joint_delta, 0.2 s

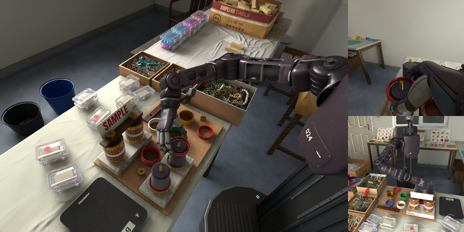R joints 59 42 -63 85 117 -66 -17, 470 -55 154, -51 40 -76, 55 83 8, 66, tips 15 2 104, 18 84 105, 3 77 105, -11 85 102, -23 83 88. Torso joints 639. Base. Camera 497 326 693, -1 -68 -73, -99 -7 8

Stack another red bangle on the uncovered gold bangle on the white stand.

R480492499481495506475485t499512500i500500500m501488498r500500500l500501500 B500500500
